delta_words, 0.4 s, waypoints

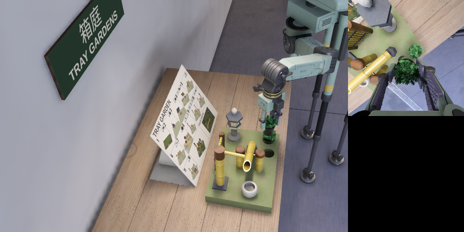R 257 1055 1020, 0 100 2, 83 -1 56, 48. Base. Camera 2091, -7 69 72, 100 10 0

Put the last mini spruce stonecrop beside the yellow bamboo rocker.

R right 3 down 71 near 29 tipnear 1 cw 4 close 2
